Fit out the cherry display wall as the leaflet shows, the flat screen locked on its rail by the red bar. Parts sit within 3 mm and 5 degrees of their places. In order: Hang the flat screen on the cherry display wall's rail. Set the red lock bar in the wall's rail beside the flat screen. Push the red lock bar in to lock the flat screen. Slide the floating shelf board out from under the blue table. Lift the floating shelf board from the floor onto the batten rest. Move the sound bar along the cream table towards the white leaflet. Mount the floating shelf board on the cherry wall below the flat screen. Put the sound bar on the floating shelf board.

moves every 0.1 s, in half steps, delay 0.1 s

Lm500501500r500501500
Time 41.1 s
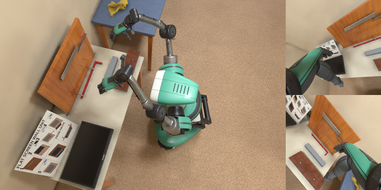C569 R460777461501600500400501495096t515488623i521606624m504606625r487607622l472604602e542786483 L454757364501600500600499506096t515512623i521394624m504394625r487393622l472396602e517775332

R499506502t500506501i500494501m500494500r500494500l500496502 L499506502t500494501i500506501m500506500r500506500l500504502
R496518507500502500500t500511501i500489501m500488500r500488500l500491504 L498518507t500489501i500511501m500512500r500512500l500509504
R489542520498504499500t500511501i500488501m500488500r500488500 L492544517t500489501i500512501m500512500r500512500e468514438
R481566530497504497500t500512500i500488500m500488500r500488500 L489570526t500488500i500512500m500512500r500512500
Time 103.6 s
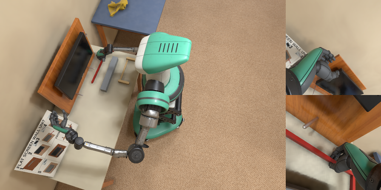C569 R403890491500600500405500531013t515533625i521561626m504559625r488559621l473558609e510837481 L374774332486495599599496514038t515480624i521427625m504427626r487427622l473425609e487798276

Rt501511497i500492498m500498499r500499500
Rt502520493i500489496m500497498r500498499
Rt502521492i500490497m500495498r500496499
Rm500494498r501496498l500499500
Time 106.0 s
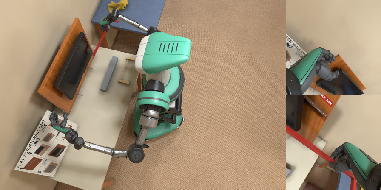C569 R418832526499600500403499526009t516534624i521558625m504558625r488557621l473556609e517819506 L375774332486495599599496514038t515480624i521427625m504427626r487427622l473425609e487798276

R469406579500498500500t499519493m500495497r500499500
R462414573
R460426565502498501500
R464444550
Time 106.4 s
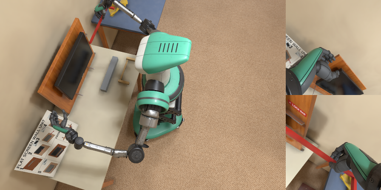C569 R412811544499600500403499524009t515534624i521558625m504558624r487557621l473556609e505806512 L374774332486495599599496514038t515480624i521427625m504427626r487427622l473425609e487797276

R475462533
R486480518
R493490506
R498496500
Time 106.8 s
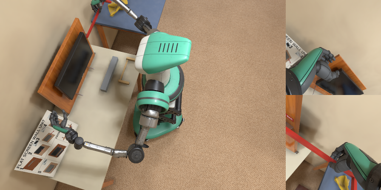C569 R407805550499600501403499523009t515534624i521558625m504558624r487557621l473556609e496797512 L374774332486495599599496514038t515480624i521427625m504427626r487427622l473425609e487797276

hold
R500500500
R496500499498498500500
R489502498496498501500
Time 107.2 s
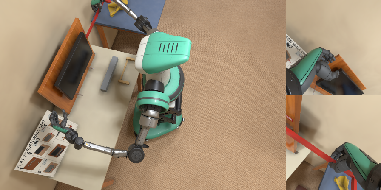C569 R407804550498600501403498523009t515534624i521558625m504558624r487557621l473556609e496797512 L374774332486495599599496514038t515480624i521427625m504427626r487427622l473425609e487797276

R478506495495498503500
R466512494491496504500
R465514490490496502500
R474514484
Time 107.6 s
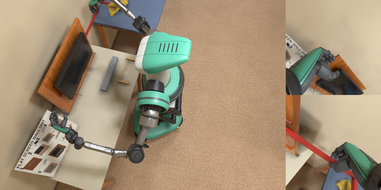C569 R401807549497600496402498521009t515534624i521558625m504558624r487557622l473556609e492796511 L374774332486495599599496514038t515480624i521427625m504427626r487427622l473425609e487798276

R482512477
R489508470
R489502462
R487500452
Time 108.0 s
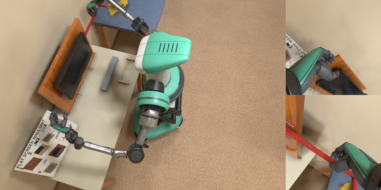C569 R398809545497600495402498521009t515534624i521558625m504558624r487557622l473556609e490797509 L374774332486495599599496514038t515480624i521427625m504427626r487427622l473425609e487798276

R484500442
R483498436498498500500
R482498432
R481498430
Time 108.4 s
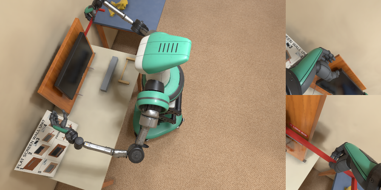C569 R395809533496600494402498520009t515534624i521558625m504558624r487557622l473556609e489801507 L374774332486495599599496514038t515480624i521427625m504427626r487427622l473425609e487798276

R481498430
R482498432
R484498442
R488498458
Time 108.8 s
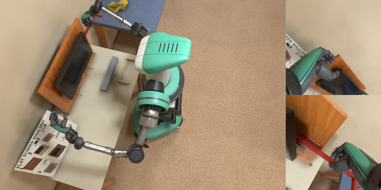C569 R390809517496600494402498520009t515534624i521558625m504558624r487557621l473556609e487804503 L374774332486495599599496514038t515480624i521427625m504427626r487427622l473425609e487798276

R494498475
hold
hold
R500498500
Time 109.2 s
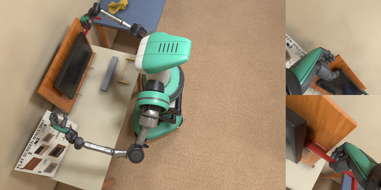C569 R389809513496600494402498520009t515534624i521558625m504558624r487557621l473556609e485805502 L374774332486495599599496514038t515480624i521427625m504427626r487427622l473425609e487798276

hold
R500500500t499510497i500494498m501498499
Rt501500500i500500501m500499500r500499500
R502500500t500499500i500501500m500501500r500501500l500501500
Rt500499500i500502500m499502500r500502500l500502500
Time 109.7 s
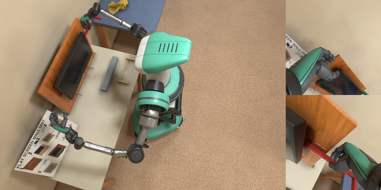C569 R389809513496600494402498520011t516533624i521559626m504558625r487557622l473556609e485805502 L374774332486495599599496514038t515480624i521427625m504427626r487427622l473425609e487798276

R502494500t499499499i500502499m500503499r500503500l500503500
R502484501t500498500i500503500m500503500r500504500l500504500
R504474507t500494500i500507500m500507501r500509500l501508500
R508466517m500507501r500509500l500508500
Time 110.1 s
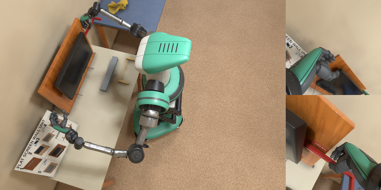C569 R389808513496600494402498520015t515531624i521561625m504561624r487560622l473558609e485805502 L374774332486495599599496514038t515480624i521427625m504427626r487427622l473425609e487798276

R509464522t500495500l500509500
R511470522l499507500
R508480517
hold
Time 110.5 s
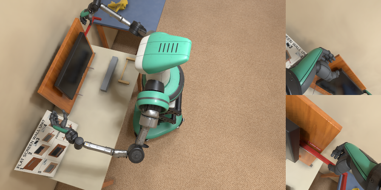C569 R391801517496600494402498520027t515526624i521568625m504568625r487568622l473569609e484801503 L374774332486495599599496514038t515480624i521427625m504427626r487427622l473425609e487797276

hold
hold
R507500511494504501500t500504500i500495500m500496500r500495500l500495500
R514500525489508505500
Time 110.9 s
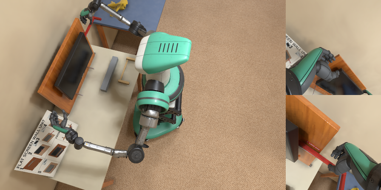C569 R391800518496600494402498520028t515525624i521568625m504568625r487569622l473571609e484800503 L374774332486495599599496514038t515480624i521427625m504427626r487427622l473425609e487798276

R528498549478514509500i500495500m500496500r500495500l500495500
R538500565468520512500t500503500i500495500m500495500r500495500l500495500
R545500576460524514500t500503500i500495500r500495500l500495500
R546500580458526514500i500495500m500495500r500495500l500495500
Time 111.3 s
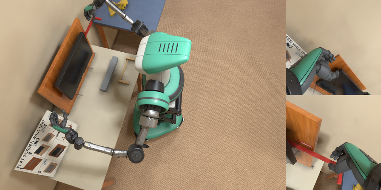C569 R397800528488596476405496532017t515530624i521561625m504562625r487562622l473564609e489802506 L374774332486495599599496514038t515480624i521427625m504427626r487427622l473425609e487798276

R546500582459526516500t500503500i500495500m500495500r500495500l500495500
R546504580462526515500t499503500i500495500m500495500r500495500l500495500
R542512572468522512500t499503500i500494500m500495500r500495500l500495500
R536522564473518508500t500504500i500494500m500495500r500495500l500495500
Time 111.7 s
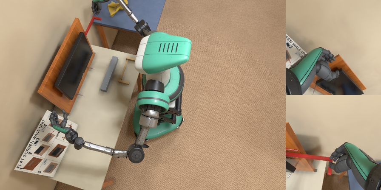C569 R406800544471584454414498550007t515533624i521555626m504556625r487556622l473558609e496805508 L374774332486495599599496514038t515480624i521427625m504427626r487427622l473425609e487798276

R523538546485510506500t500504500m500495500r500496500l500496500
R510550526494504501500t500504500
R500550502t500504500
R494538483t500504500
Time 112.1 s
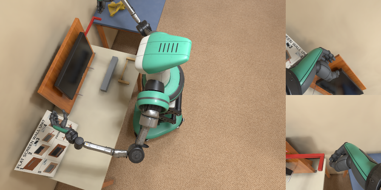C569 R410808552465577447417500556000t515537624i521550626m504551625r487551622l473553609e499807509 L374774332486495599599496514038t515480624i521427625m504427626r487427622l473425609e487798276

R492522467t500504500
R490506459
R487498454t501509497i500495498m501498499
R484498448t503521491i499488495m501494497
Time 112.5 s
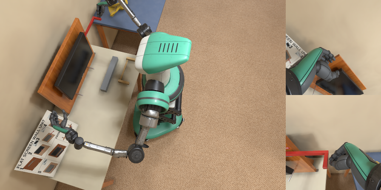C569 R408812546465578448417500556000t515540625i521551626m504550625r487551622l473553609e500812506 L374774332486495599599496514038t515480624i521427625m504427626r487427622l473425609e487798276

R481498439t503522490i499487494
R479496429t505531483i498481491m501492496
R477498421t505532482i497480490m501492496
R477498421i497480490m500492495
